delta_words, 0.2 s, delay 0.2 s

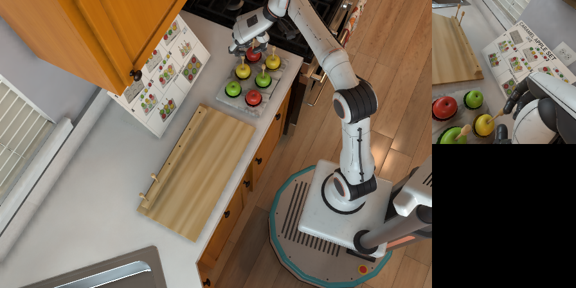R 16 1306 849, -2 100 -1, -99 -2 -16, 11, tips 24 42 154, 26 88 153, 9 61 105, -14 58 93, -31 56 82. Base. Camera 1460, -8 93 35, 100 8 0

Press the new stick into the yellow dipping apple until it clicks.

R right 1 down 17 tipright 1 open 3t500500500i498505505m500500500r500500501l501500502 B500500500
